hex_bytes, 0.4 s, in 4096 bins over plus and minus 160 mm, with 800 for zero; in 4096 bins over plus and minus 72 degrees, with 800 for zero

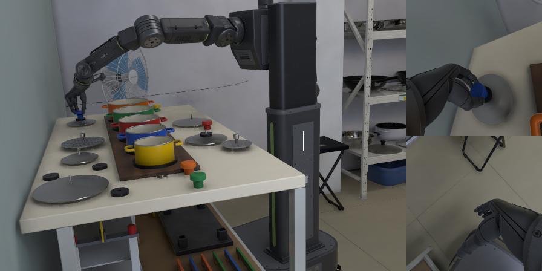R 386 736 2097, -76 63 -14, 53 73 43, 81, tips 13 -10 103, 18 89 104, 3 90 105, -11 90 102, -24 88 86. L -523 272 1650, 1 100 -2, 83 -2 -56, 28, tips 13 -19 104, 21 -59 105, 5 -59 104, -9 -35 48, -18 -35 43. Base. Camera 1177, -1 24 97, 100 6 0

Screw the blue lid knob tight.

8017FC80280080080000080080080080080080080080080080080080080080080080580E7C88148039D5D1980191885B81F7698277FB76F831800800800800800800800800800
